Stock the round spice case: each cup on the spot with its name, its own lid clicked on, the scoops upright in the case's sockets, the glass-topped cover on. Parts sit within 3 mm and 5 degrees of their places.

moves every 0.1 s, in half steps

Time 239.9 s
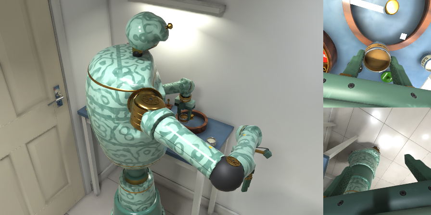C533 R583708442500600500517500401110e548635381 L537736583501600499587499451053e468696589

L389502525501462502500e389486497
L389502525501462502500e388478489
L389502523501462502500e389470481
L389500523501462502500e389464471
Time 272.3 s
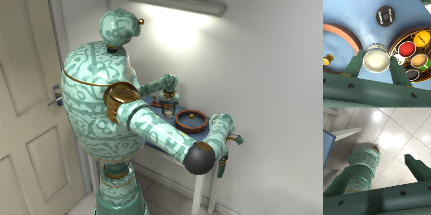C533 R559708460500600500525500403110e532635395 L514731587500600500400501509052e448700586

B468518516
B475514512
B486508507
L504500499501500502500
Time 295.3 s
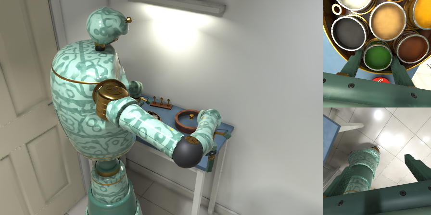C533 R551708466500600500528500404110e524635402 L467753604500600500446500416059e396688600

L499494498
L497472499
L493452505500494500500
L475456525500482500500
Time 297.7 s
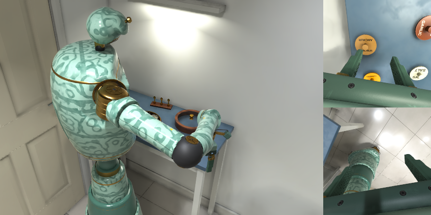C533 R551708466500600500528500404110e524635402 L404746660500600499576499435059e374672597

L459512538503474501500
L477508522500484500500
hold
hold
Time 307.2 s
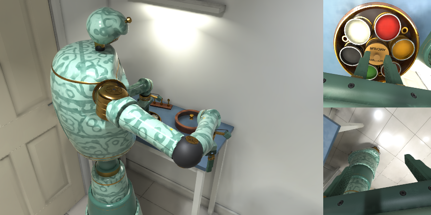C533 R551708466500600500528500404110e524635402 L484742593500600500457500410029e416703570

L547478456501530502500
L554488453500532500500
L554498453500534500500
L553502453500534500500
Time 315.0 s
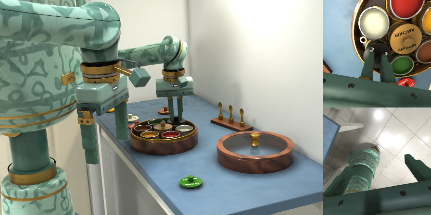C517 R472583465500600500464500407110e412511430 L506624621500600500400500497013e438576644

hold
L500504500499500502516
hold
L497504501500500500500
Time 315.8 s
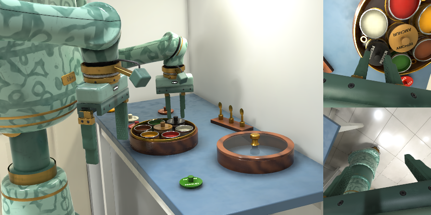C517 R472584465500600500464500407110e412511430 L506620620500600500400500497029e438576643

L502464434500502500500e520514451
L506478404500506500500e527514435
L508490393500506500500
L507496390500504500500
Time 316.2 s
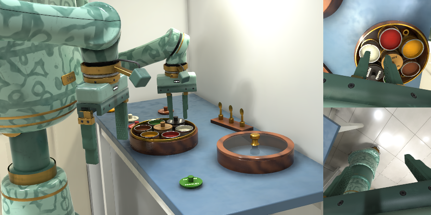C517 R472584464500600500464500407110e412511430 L508616600500600500400500500029e443579631

L503500393500504500500
L503502393500506500500
L505502391500506500500
L506504392500506500500
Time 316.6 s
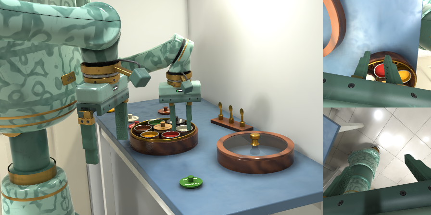C517 R472584465500600500464500407110e412511430 L509616576500600501400500504029e450579616

L506504392498506499500
L506506392498504499500
L506508392497504501500
L506512392497506501500
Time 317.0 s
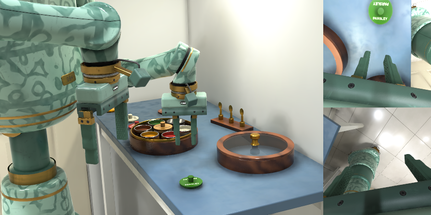C517 R472584465500600500464500407110e412511430 L511618553499600501400499508029e458575603

L506514396498506499500
L506518408498504499500
L504522430
L502520457498502499500
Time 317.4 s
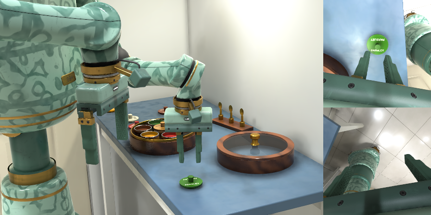C517 R472584464500600500464500407110e412511430 L512622535499600501401499511029e466569591

L500510484
hold
hold
hold
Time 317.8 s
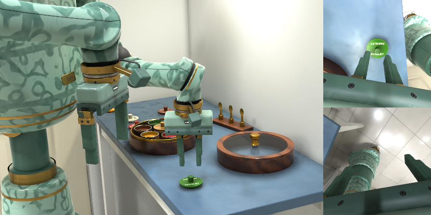C517 R472584465500600500464500407110e412511430 L512623534500600501401500511029e467568590

hold
L499522502
L498542503
L498544503
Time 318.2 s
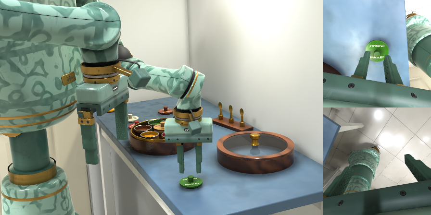C517 R472584465500600500464500407110e412511430 L512629534500600501401500511029e467568591

L501536503
L500528500
L500516500
L498508499
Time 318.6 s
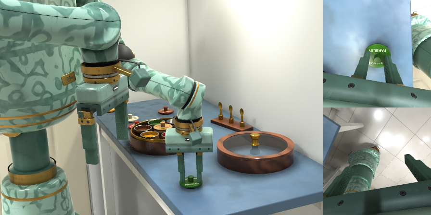C517 R472584465500600500464500407110e412511430 L512634535500600501401500511029e468568591

L499502502
hold
hold
L500500500498500499471
hold
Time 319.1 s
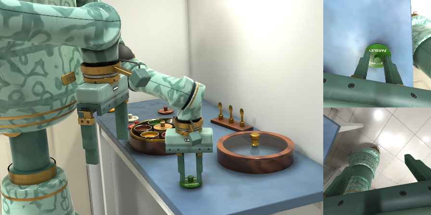C517 R472584465500600500464500407110e412511430 L512634535500600500401500511018e468568591

hold
hold
L499498502
L497484505
L496464511
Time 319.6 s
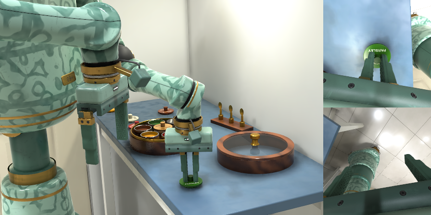C517 R472584464500600500464500407110e412511430 L512633535500600500401500511013e468569592

L491450534502498501500
L484444562
L479448583502498501500
L476456595502496501500
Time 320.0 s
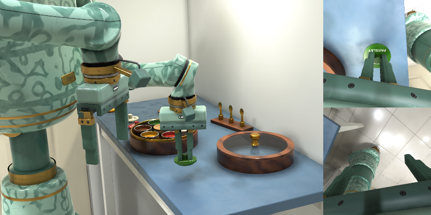C517 R472584464500600500464500407110e412511430 L509622546500600499401500510013e459574600

L476466600502496501500
L476474600502496501500
L475478601502496501500
L474482603e451512547
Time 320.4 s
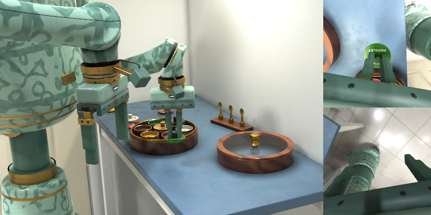C517 R472584465500600500464500407110e412511430 L503615567501600499400501507013e447579610

L472484602502496501500e451508550
L474488603
L474490603502496501500
L474494603502496501500
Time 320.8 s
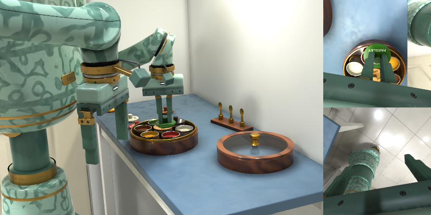C517 R472584465500600500464500407110e412511430 L497613589501600499400501505013e436580622

L473496600502496501500
L474498599
L480504584502498501500
L485512563
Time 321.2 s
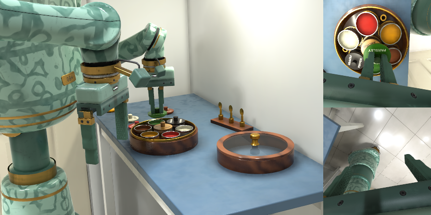C517 R472584465500600500464500407110e412511430 L492612609500600500400500502013e428577636

L490510536
L496504514
hold
L500500500
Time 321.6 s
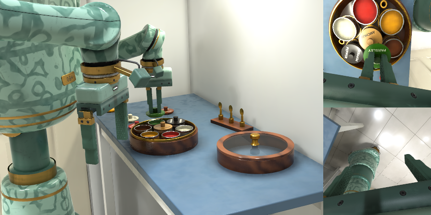C517 R472584465500600500464500407110e412511430 L491614614500600500400500502013e426576640

hold
L499506513
L499516532
L499524544
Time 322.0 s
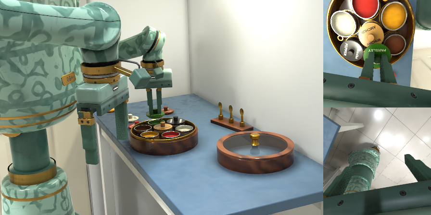C517 R472584465500600500464500407110e412511430 L491616618500600500400500502013e425575643

L501526545e486488527
L501522533
L500520516
L500518504
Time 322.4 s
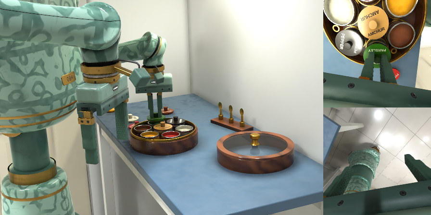C517 R472584465500600500464500407110e412511430 L491621624500600500400500502013e423573647

L500518500
L500520500
L500526500
L499524502
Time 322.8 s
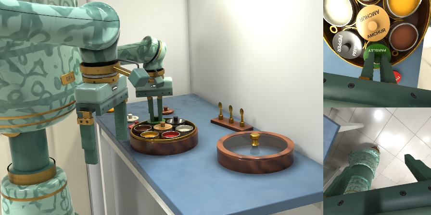C517 R472583464500600500464500407110e412511430 L491624624500600500400500502013e423573648

L499524502
hold
hold
L499508502
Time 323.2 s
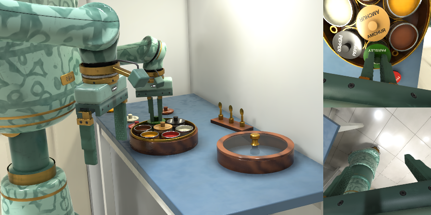C517 R472584464500600500464500407110e412511430 L491624624500600500400500502013e423573648

L499496502
L499492502
hold
L498496499
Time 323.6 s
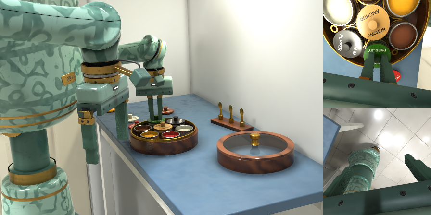C517 R472584465500600500464500407110e412511430 L491623624500600500400500502013e423573648

hold
hold
L500506500
L500510500
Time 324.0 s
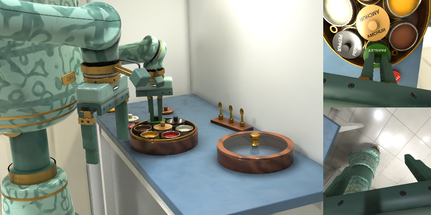C517 R472583465500600500464500407110e412511430 L491624624500600500400500502013e423573648

hold
L500504500
hold
hold
L500504500500498500516
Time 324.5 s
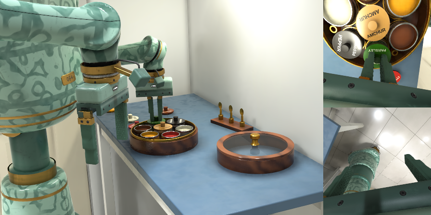C517 R472584465500600500464500407110e412511430 L491624624500600500400500502013e423573648

hold
L497504501500500500500
L497504501
L497500501e497502493
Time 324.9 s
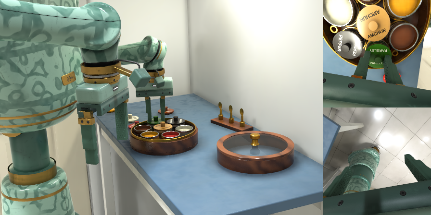C517 R472584465500600500464500407110e412511430 L491624624500600500400500502029e423573648

L495480504500498500500
L491460511500494500500
L472462539500482500500
L450480568500470500500e438476519
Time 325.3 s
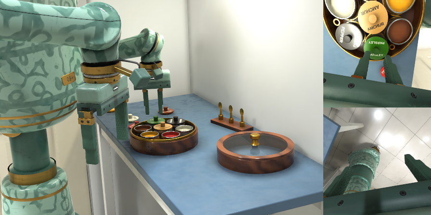C517 R472584464500600500464500407110e412511430 L488618628500600500400500495029e419572649

L439500582500464500500e422468514
L440516581500466500500e426468507
L452530565502472501500
L468536542502482501500
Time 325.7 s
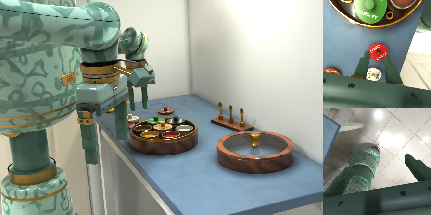C517 R472584465500600500464500407110e412511430 L476621644500600499404500471029e404565651

L486522520502492501500
L496508507
hold
L500500500
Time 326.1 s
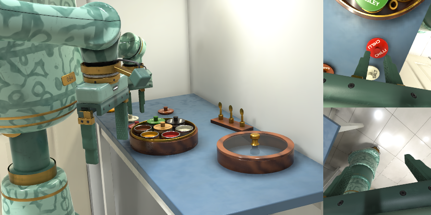C517 R472584465500600500464500407110e412511430 L474624646499600500405500467029e403565650

L500502500
L498520499
L498538499
L500542500
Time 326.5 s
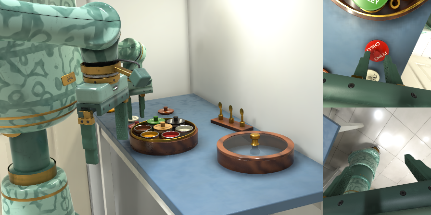C517 R472584465500600500464500407110e412511430 L474629646499600500405499467029e403565650

L500536500
L499526502e500504488
L500516500
L498508499
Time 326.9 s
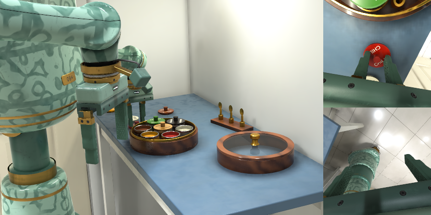C517 R472584465500600500464500407110e412511430 L474634646499600500405499467029e404566648

hold
hold
hold
L500498500500500500471
hold
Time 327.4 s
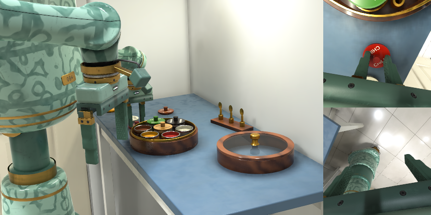C517 R472584465500600500464500407110e412511430 L474634646499600500405500467015e403566648

hold
hold
L501486498
L502464497
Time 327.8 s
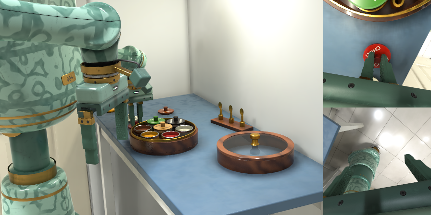C517 R472584465500600500464500407110e412511430 L474633646500600500405500467013e403566648

L504438486500502500500
L508420467500506500500
L515420444500508500500
L521434422499510502500e538528479
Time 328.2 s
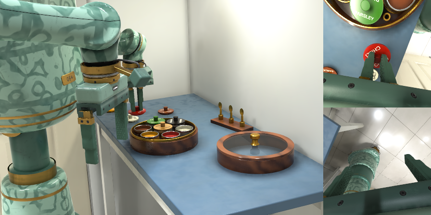C517 R472583465500600500464500407110e412511430 L476618639500600500404501471013e404566648

L526458406499514502500e550538462
L529480396499516502500e555540451
L531494393499516502500e554536441
L530500392500514500500e552532433
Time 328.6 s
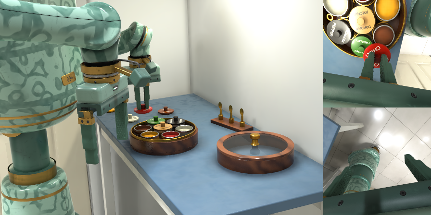C517 R472583465500600500464500407110e412511430 L482612618499600500402499482013e416574638

L529502394498514499500
L529504394498516499500
L527504404498514499500
L521506426500510500500
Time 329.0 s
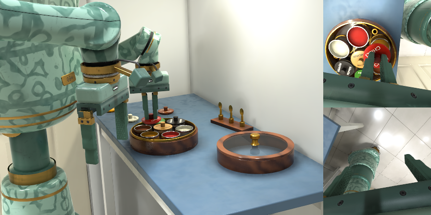C517 R472584465500600500464500407110e412511430 L489613595500600500400500492013e426579625

L513506454500506500500
L505504480
hold
hold
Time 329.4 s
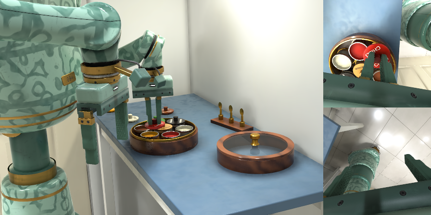C517 R472584465500600500464500407110e412511430 L490614589500600501400500495013e429580621

hold
L521508512
L542518520
L550522525
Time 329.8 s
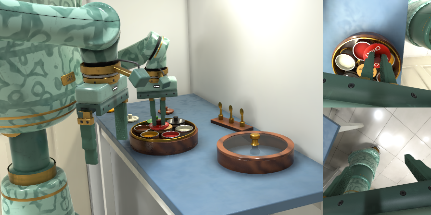C517 R472584464500600500464500407110e412511430 L495616591499600501400499495013e433580623

L545522522498500499500
L529520515
L510518506
L502518501
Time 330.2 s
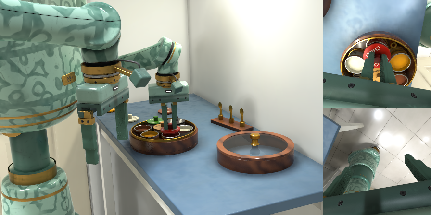C517 R472584465500600500464500407110e412511430 L501621595500600500400500495013e439579628

L500518500
L502524501
L499526502
L497524501
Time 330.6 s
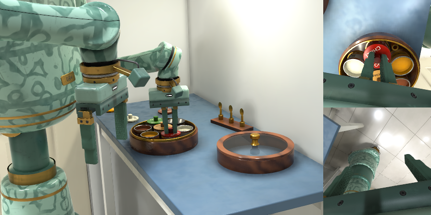C517 R472583464500600500464500407110e412511430 L501624594501600500400501495013e439579630

hold
hold
L497508501
L499494502
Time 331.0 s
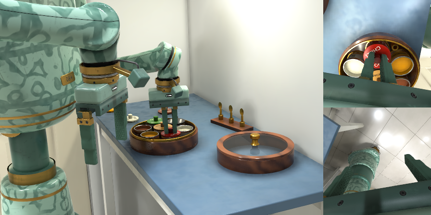C517 R472584464500600500464500407110e412511430 L501624594500600500400500495013e439579630

L499492502
hold
hold
hold
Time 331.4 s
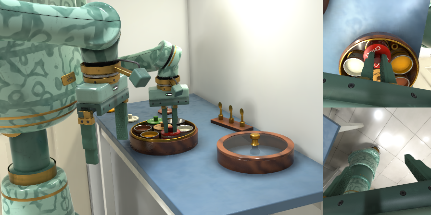C517 R472583465500600500464500407110e412511430 L501623595500600500400500495013e439579630

L500498500
hold
L498504499
L498510499
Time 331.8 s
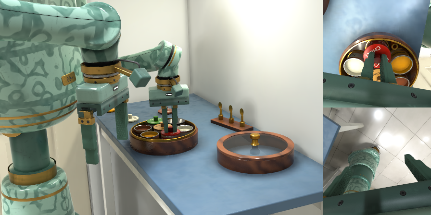C517 R472584465500600500464500407110e412511430 L501623595500600500400500495013e439579630

hold
L500504500
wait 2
L500504500500500500516
hold
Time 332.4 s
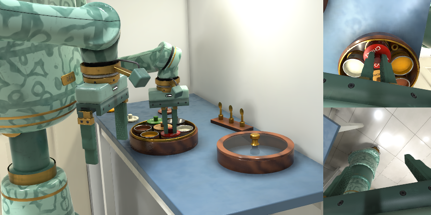C517 R472584465500600500464500407110e412511430 L501624595500600500400500495025e439579630

hold
hold
L498490503
L499468506
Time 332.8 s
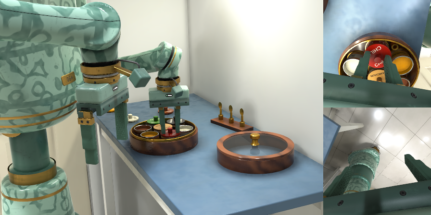C517 R472584465500600500464500407110e412511430 L501623595500600500400500495029e439579630

L499456530500494500500
L498464569500486500500
L497480598500482500500
L498492613500480500500
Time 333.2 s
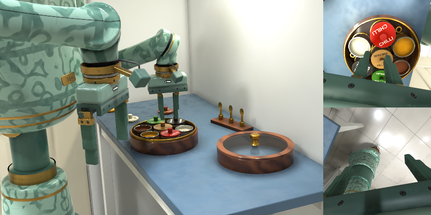C517 R472584464500600500464500407110e412511430 L501616607500600499401500487029e435579633

L497498615500480500500e475486553
L496500612502480501500e479486548
L496500612502480501500e481484547
L497500615500480500500e484482546
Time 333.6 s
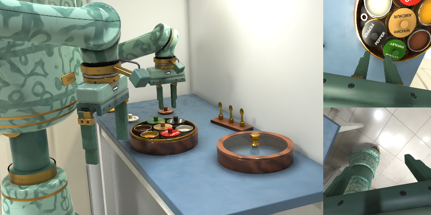C517 R472584464500600500464500407110e412511430 L500616632499600499404499472029e431575644

L499500616501480498500e486482543
L498500613503480499500e491482539
L496502612502480501500e495482536
L497504610500480500500e499484532
